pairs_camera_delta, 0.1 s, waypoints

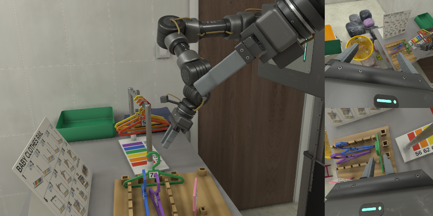R 11 123 1092, -51 84 19, -14 -29 95, 26. L 81 -48 456, -67 53 51, 42 -29 86, 110. Base. Camera 1472, -3 -95 -30

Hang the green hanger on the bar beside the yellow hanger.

R: position x=+0 y=+7 z=-2 rotation rx=+0.0 ry=+1.7 rz=+0.7 | L: position x=+0 y=-1 z=+2 | base forward=+0 left=+0 turn_left=+0.1
